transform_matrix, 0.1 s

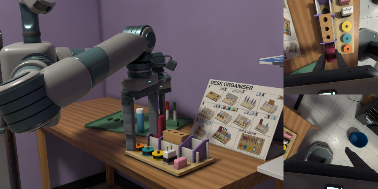R 349 -481 971, 0 0 -100, -63 -78 0, 128. L 539 61 855, 2 0 -100, -89 -45 -2, 37. Base. Camera 158 -1353 1269, 21 96 -20, 97 -22 -4
right matrix: 0.779 -0.627 0.003 0.349 -0.627 -0.779 -0.001 -0.481 0.003 -0.001 -1.000 0.971; gripper: 0.128
left matrix: 0.448 -0.893 0.024 0.539 -0.894 -0.449 -0.003 0.061 0.013 -0.020 -1.000 0.855; gripper: 0.037
base: 0.000 0.000 0.000

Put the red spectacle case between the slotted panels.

right matrix: 0.779 -0.627 0.004 0.349 -0.627 -0.779 -0.001 -0.481 0.004 -0.002 -1.000 0.971
left matrix: 0.449 -0.894 -0.001 0.542 -0.894 -0.449 0.002 0.061 -0.002 0.000 -1.000 0.851; gripper: 0.026
